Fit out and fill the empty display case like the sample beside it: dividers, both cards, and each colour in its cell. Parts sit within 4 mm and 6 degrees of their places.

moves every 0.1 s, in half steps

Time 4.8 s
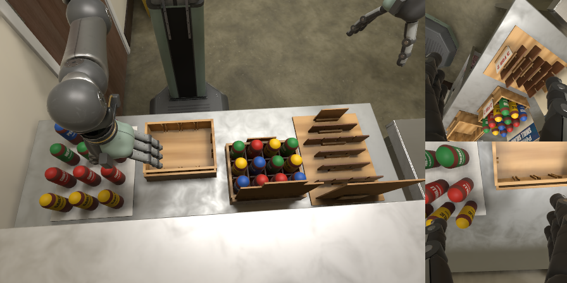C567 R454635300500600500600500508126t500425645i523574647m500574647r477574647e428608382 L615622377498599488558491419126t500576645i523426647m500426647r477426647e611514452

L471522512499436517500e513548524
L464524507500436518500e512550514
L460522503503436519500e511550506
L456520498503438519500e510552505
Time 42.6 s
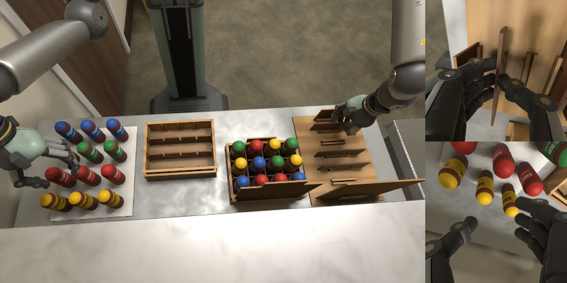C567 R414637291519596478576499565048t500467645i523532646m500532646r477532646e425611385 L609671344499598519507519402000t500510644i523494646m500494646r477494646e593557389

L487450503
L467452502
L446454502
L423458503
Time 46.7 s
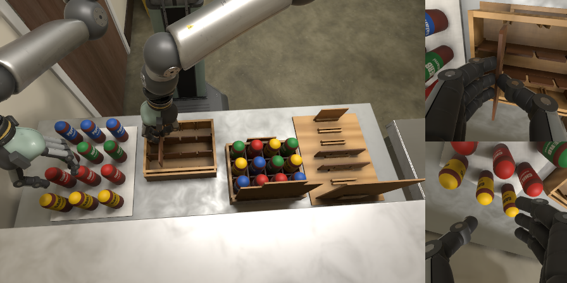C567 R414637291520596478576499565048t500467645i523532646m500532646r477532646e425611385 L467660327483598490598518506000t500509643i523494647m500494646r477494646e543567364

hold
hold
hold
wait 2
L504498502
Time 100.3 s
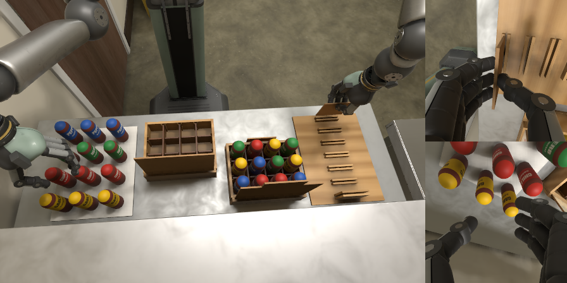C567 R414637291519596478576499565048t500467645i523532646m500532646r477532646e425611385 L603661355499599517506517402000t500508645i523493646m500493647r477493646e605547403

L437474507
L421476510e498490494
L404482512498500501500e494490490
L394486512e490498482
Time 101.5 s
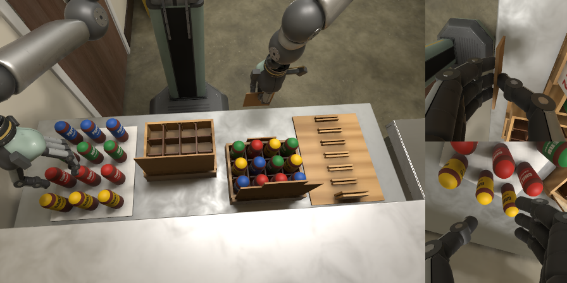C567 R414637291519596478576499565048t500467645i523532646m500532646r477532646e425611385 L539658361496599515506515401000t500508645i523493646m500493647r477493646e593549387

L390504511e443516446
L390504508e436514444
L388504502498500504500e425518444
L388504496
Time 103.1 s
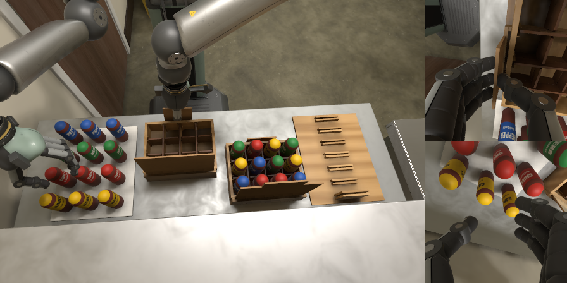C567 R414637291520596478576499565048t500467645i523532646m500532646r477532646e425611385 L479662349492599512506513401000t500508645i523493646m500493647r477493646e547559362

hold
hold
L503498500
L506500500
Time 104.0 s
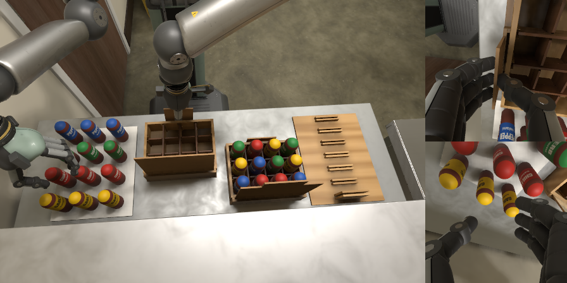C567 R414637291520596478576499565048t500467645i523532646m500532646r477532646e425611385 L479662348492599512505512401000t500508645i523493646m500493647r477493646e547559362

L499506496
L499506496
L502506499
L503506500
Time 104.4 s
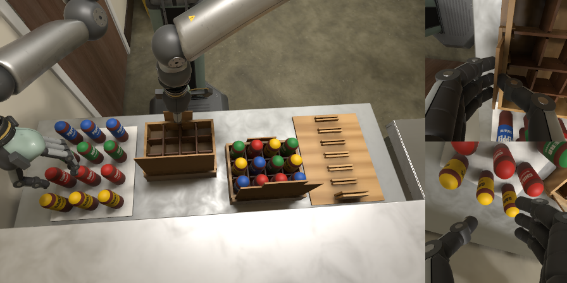C567 R413637290520596478576499565048t500467645i523532646m500532646r477532646e425611385 L479664347493599511505511401000t500508645i523493646m500493647r477493646e546559362

L501508502
L501508502
L503504503
hold
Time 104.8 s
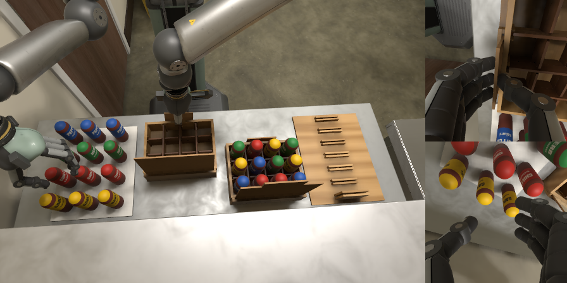C567 R413637291520596478576499565048t500467645i523532646m500532646r477532646e425611385 L479665347493599511505511401000t500508645i523493646m500493647r477493646e546560362

hold
hold
L503500503
L505500503
L504504502500500497500
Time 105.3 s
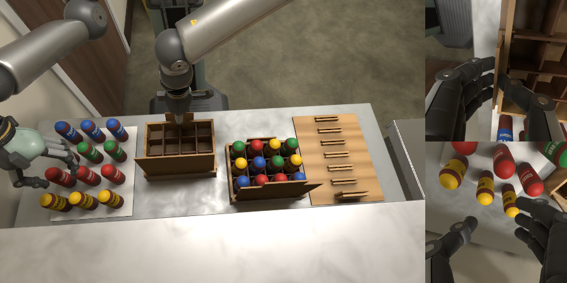C567 R413637291520596478576499565048t500467645i523532646m500532646r477532646e425611385 L480666347493599511505511401000t500508645i523493646m500493647r477493646e546561362

L501510502502500496500
L496516501505500493500
L493518498506500492500
L493516498505500493500
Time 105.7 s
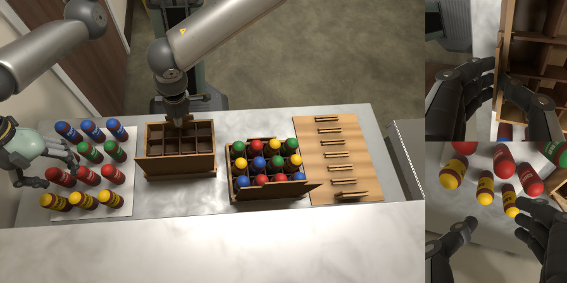C567 R413637291520596478576499565048t500467645i523532646m500532646r477532646e425611385 L479669346498599514506515401000t500508645i523493646m500493647r477493646e540562362

L496514501503500495500
hold
hold
hold
hold
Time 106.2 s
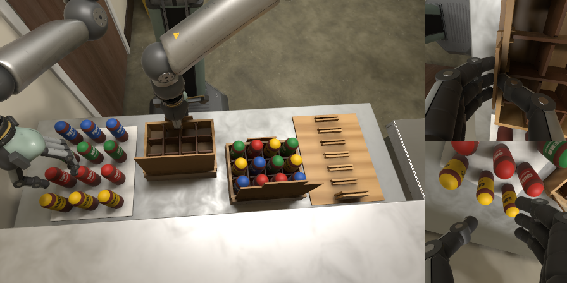C567 R413637291520596478576499565048t500467645i523532646m500532646r477532646e425611385 L478671346499599515506515401000t500508644i523493646m500493647r477493646e537563362

Lt500487494i500507498m500508497r500507497
Lt500501500i500501500m500501500r500501500
Li500499500m500499500r500499500
L501500502t500501500
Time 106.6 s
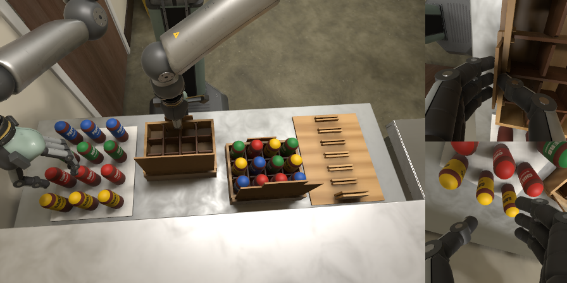C567 R413637291520596478576499565048t500467645i523532646m500532646r477532646e425611385 L478670346500599515506515401001t500510645i523491647m500491647r477491647e537563362

Li500499499m500499499r500499499
L501498502t500501500
L501484502t500506500i500496499m500495499r500495499
L504466502t500508500i500494500m500493500r500493500e506476495
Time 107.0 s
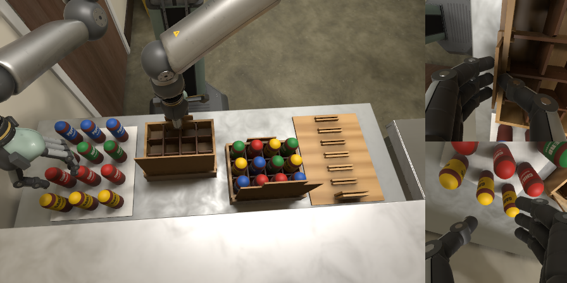C567 R413637290520596479576499565048t500467645i523532646m500532646r477532646e425611385 L479668346499599515506515401006t500512645i523488646m500488646r477489646e537562361

L514452501t500507500i500495500m500495500r500495500
L530444498t500503500
L554446495
L574450491e563452506
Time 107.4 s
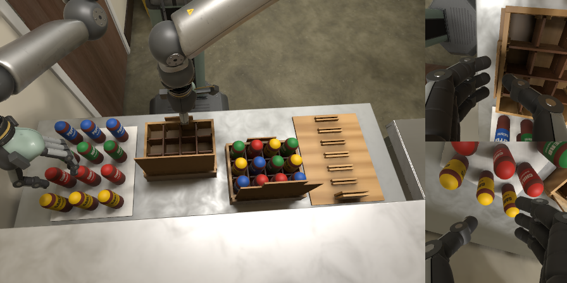C567 R413637291520596478576499565048t500467645i523532646m500532646r477532646e425611385 L487657345499599515506515401014t500517645i523485646m500485646r477485646e545555361

L594454487e570440511
L606462488e575450517
L610474486i500501500e576464527
L610484486e572480528
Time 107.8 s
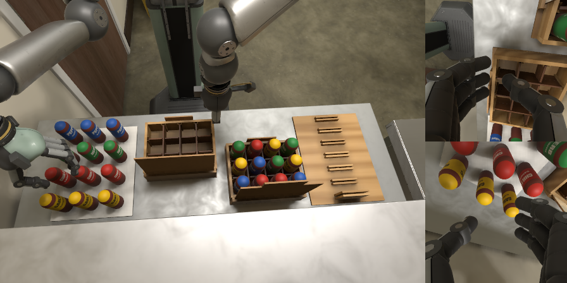C567 R414637291520596479576499565048t500467645i523532646m500532646r477532646e425611385 L510650342499599515506515401015t500517645i523485646m500485646r477485646e562544365

L609488485e566484530
L601492489
L587492490
L572492491
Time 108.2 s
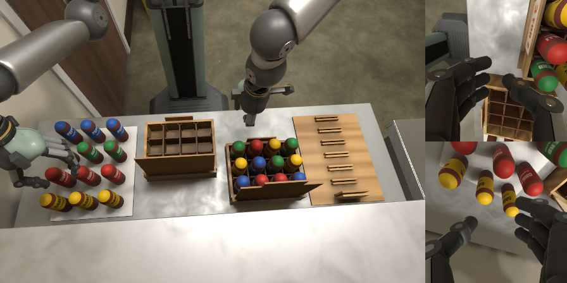C567 R414637291520596478576499565048t500467645i523532646m500532646r477532646e425611385 L529649340499599516506516401015t500517645i523485646m500485646r477485646e576541372

L550492494
L534494497
L518496500
hold
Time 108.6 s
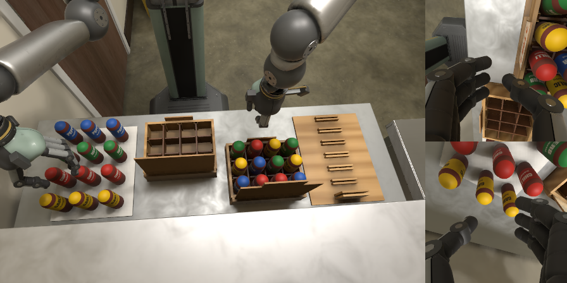C567 R414637291520596478576499565048t500467645i523532646m500532646r477532646e425611385 L537648338499599516506516401015t500517645i523485646m500485646r477485646e580540375

hold
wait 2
L497498503
hold
L497498503
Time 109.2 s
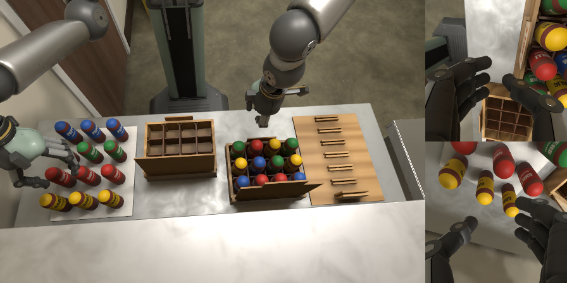C567 R414637291520596478576499565048t500467645i523532646m500532646r477532646e425611385 L537648338499599516506516401015t500517645i523485646m500485646r477485646e580540375

L497498503
hold
hold
B500501500
B502507500
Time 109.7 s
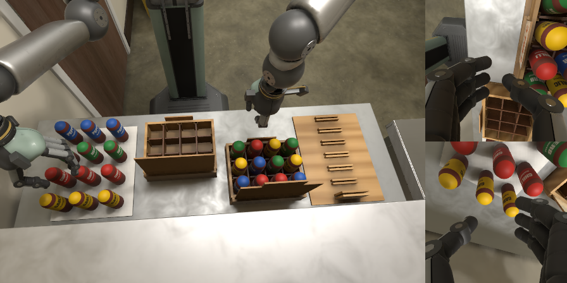C567 R414637291520596478576499565048t500467645i523532646m500532646r477532646e425611385 L537648338499599516506516401015t500517645i523485646m500485646r477485646e580540375

B506519500
B510532500
B514543500
B516551500
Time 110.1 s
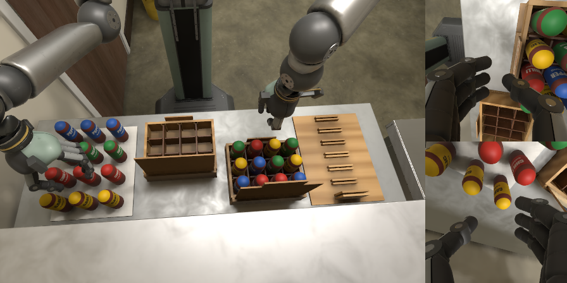C567 R425637288520596478576499565048t500467645i523532646m500532646r477532646e437611382 L548647336500599516506516401015t500517645i523485646m500485646r477485646e592540372

B518557500
B518559500
B518556500
B516552500
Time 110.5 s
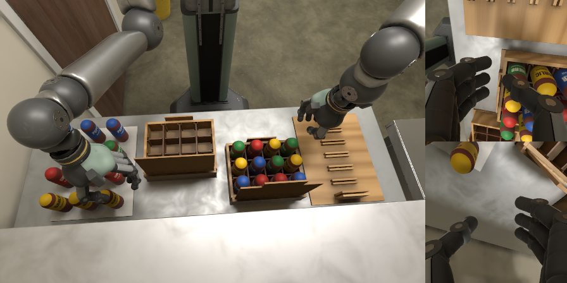C567 R453637282519596479576499565048t500467645i523532646m500532646r477532646e463611376 L576648329499599516506516401015t500517645i523485646m500485646r477485646e618540366

L493496504 B514544500
B510533500
B507522500
hold
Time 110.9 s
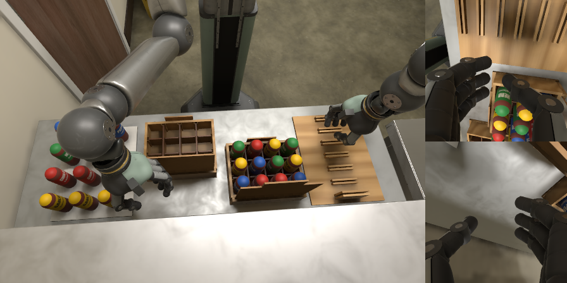C567 R469637278519596479576499565048t500467645i523532646m500532646r477532646e479611373 L592648326499599516506516401015t500517645i523485646m500485646r477485646e634540363

hold
hold
hold
hold
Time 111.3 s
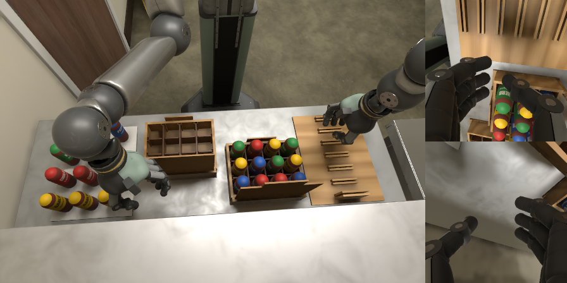C567 R466637279520596478576499565048t500467645i523532646m500532646r477532646e479611373 L589647326499599515506515401015t500517645i523485646m500485646r477485646e634540363

hold
hold
hold
hold
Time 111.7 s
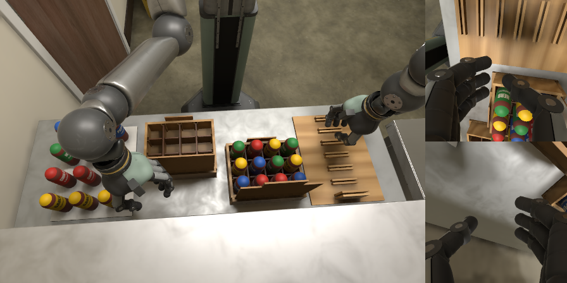C567 R468637278519596478576499565048t500467645i523532646m500532646r477532646e479611373 L591648326499599516506516401015t500517645i523485646m500485646r477485646e634540363

hold
R497498503
R499494498498502501500
R498490491495502504500
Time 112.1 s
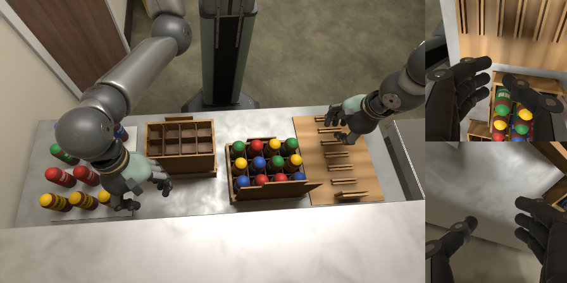C567 R468636278519596478576500565048t500467645i523532646m500532646r477532646e479611373 L591648326499599516506516401015t500517645i523485646m500485646r477485646e634540363

R495484485492504507500
R493478482489506509500
R494472478485508510500
R498466473481508511500
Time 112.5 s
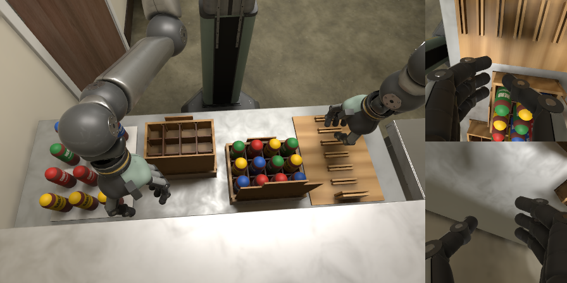C567 R467632273512595470579510561048t500467645i523532646m500532646r477532646e475612373 L591648326499599516506516401015t500517645i523485646m500485646r477485646e634540363

R502460469476508513500e472500495
R509456468474508512500e469500495
R521454469472506511500e463500497
R532456472471504509500e457500500
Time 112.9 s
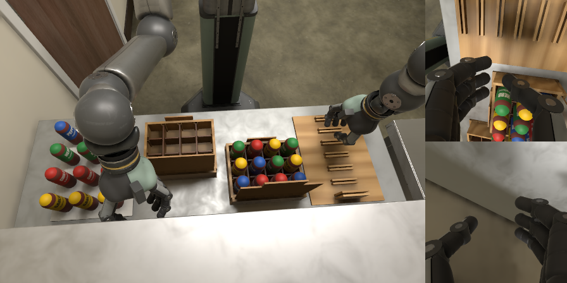C567 R469623266501588453580528553048t500467645i523532646m500532646r477532646e468613373 L591648326499599516506516401015t500517645i523485646m500485646r477485646e634540363

R546456476468500506500e455500500
R554460482471492507500e451496498
R558452484472484514500t500498500e444484488
R556444483477474525500t500495500e438470472
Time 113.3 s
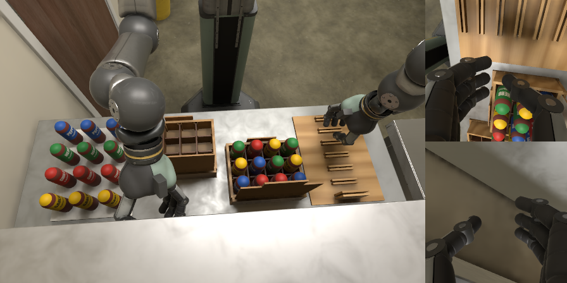C567 R477619263498577436578541547042t500473645i523532646m500532646r477532646e456614375 L589647326499599516506516401015t500517645i523485646m500485646r477485646e634540363

R558440484481468536500t500492500e438456459
R511496504500500500500t500492500i500497500m500497500r500497500e499496496 B500500500
R496516495510504499500t500491500 B500500500
R495522491t500490501
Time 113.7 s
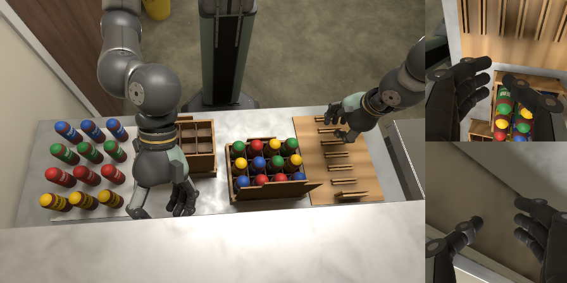C567 R481616264498571429575548545041t500472644i523530646m500530646r477530646e448613376 L591647327499599515506515401015t500517645i523485646m500485646r477485646e634540363

Rt500494501
Rt500500501
R494494502
R488494513501498502500t500502500
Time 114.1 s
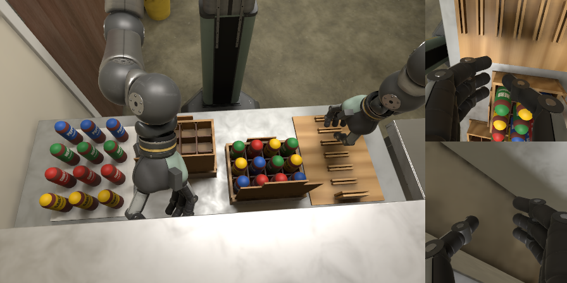C567 R480619263497573432575547547043t500468645i523529646m500529646r477529646e449613376 L590648326499599516506516401015t500517645i523485646m500485646r477485646e634540362

R482494529496498501500
R470498550487498501500
R458496568480500499500
R450494580475500498500e389504594
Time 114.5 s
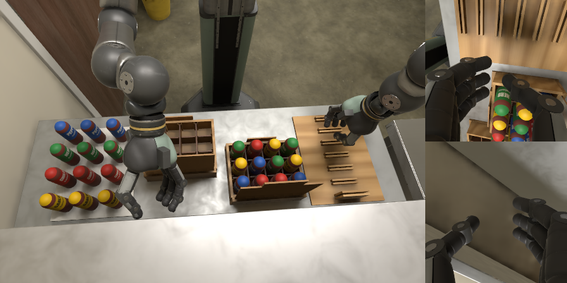C567 R474618272497567425575551543043t500469645i523529646m500529646r477529646e439617388 L590648326499599516506516401015t500517645i523485646m500485646r477485646e634540363

R447494586472500498500
R457496575475498498500
R466498559477498498500
R482498534486500499500
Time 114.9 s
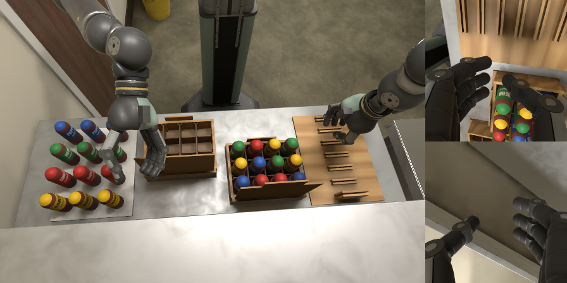C567 R464617288499551414575557533043t500469645i523529646m500529646r477529646e409607406 L590647326499599516506516401015t500517645i523485646m500485646r477485646e633540363

hold
R501498502
hold
hold
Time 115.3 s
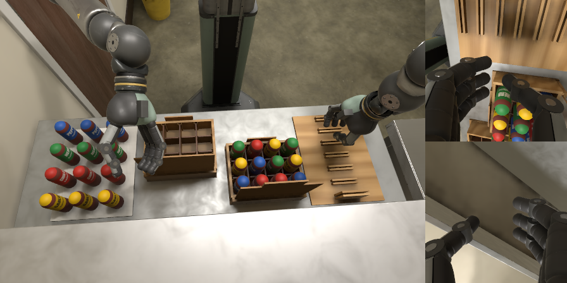C567 R464617289499549413576557532043t500469645i523529646m500529646r477529646e406604408 L590648326499599516506516401015t500517645i523485646m500485646r477485646e633540362

Re485482486
Re465456472
Re460444466
Re464444465
